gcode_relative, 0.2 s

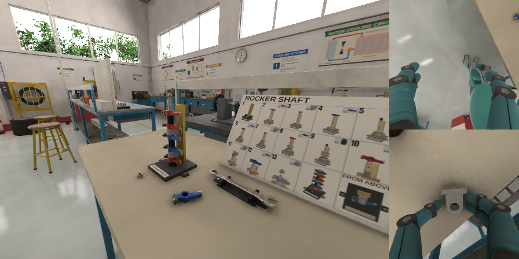R 382 -673 22, -1 0 -100, 100 1 -1, 44, tips 0 -31 145, 12 30 147, -12 30 147. L 271 381 343, 0 1 -100, 16 -99 -1, 126, tips 0 75 145, 12 -74 147, -12 -74 147. Base. Head 5 15. Camera 201 8 282, 96 8 -26, 9 -100 0

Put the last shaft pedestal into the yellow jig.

T1 G91 G1 X0.5 Y-0.1 Z-0.9 A0.0 B0.0 C0.0 S44.0
